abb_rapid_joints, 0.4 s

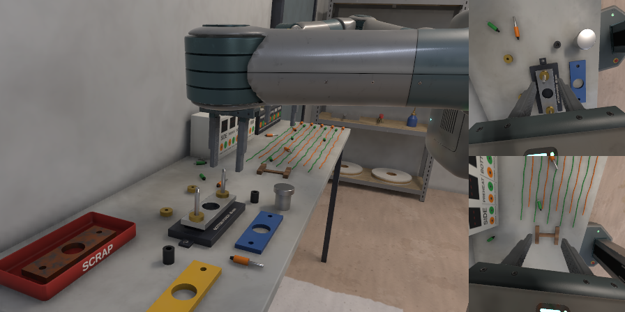R joints 117 67 -116 123 -82 83 -28, 482 -374 967, 0 0 -100, -99 16 0, 72. L joints 87 16 -86 100 87 -93 -15, 565 -5 924, 0 0 -100, -99 15 0, 53. Torso joints 672. Base. Camera 381 786 1194, 20 -94 -29, -97 -22 6
T_ROB_R: MoveAbsJ [116.6,66.7,-116.0,122.9,-82.3,83.4,-27.6], vmax, fine, tool0;
T_ROB_R: g_MoveTo 71.7;
T_ROB_L: MoveAbsJ [86.9,16.1,-86.2,100.1,87.1,-93.4,-15.0], vmax, fine, tool0;
T_ROB_L: g_MoveTo 52.9;
Set_torso [672.2];
Set_base [0.0,0.0,0.0];

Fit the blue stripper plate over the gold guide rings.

T_ROB_R: MoveAbsJ [116.6,66.6,-116.0,122.8,-82.2,83.4,-27.6], vmax, fine, tool0;
T_ROB_L: MoveAbsJ [86.7,25.0,-84.6,119.6,89.3,-94.9,-4.9], vmax, fine, tool0;
T_ROB_L: g_MoveTo 75.4;
